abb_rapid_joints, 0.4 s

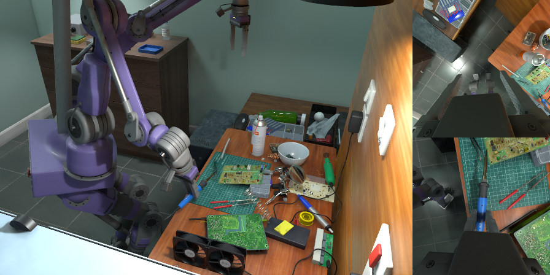R joints 63 9 144 29 87 -95, 169 -441 47, 29 17 -94, 51 -86 0, 18. L joints -21 43 51 -4 81 22, 541 -34 328, 0 0 -100, 0 -100 0, 80. Torso joints 225. Camera -138 -1190 763, 36 76 -54, 91 -42 1
T_ROB_R: MoveAbsJ [62.8,9.2,143.7,28.8,86.9,-95.1], vmax, fine, tool0;
T_ROB_R: g_MoveTo 17.5;
T_ROB_L: MoveAbsJ [-21.3,42.8,51.1,-3.7,80.7,21.6], vmax, fine, tool0;
T_ROB_L: g_MoveTo 80.0;
Set_torso [224.9];

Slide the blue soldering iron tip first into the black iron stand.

T_ROB_R: MoveAbsJ [61.5,-3.2,131.2,28.3,81.5,-80.4], vmax, fine, tool0;
T_ROB_R: g_MoveTo 0.0;
T_ROB_L: MoveAbsJ [-21.3,42.9,51.0,-3.7,80.6,21.6], vmax, fine, tool0;
